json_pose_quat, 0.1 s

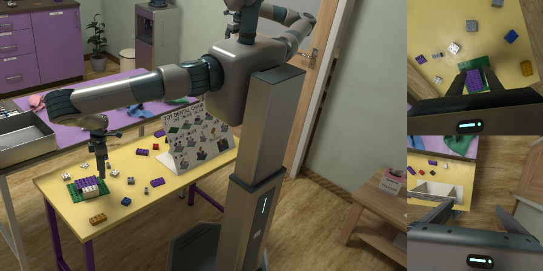R 444 -420 466, 0 0 -100, 0 -100 0, 128. L 403 432 86, 0 0 -100, -93 36 0, 52. Base. Camera -763 1055 1134, 57 -62 -54, -69 -72 9
{"right": {"position": [0.444, -0.420, 0.466], "rotation": [0.001, 1.000, 0.000, -0.001], "gripper": 0.128}, "left": {"position": [0.403, 0.432, 0.086], "rotation": [0.001, -0.568, 0.823, 0.001], "gripper": 0.052}, "base": [0.000, 0.000, 0.000]}

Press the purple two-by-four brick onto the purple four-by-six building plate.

{"left": {"position": [0.425, 0.365, 0.081], "rotation": [-0.001, -0.520, 0.854, -0.001]}}
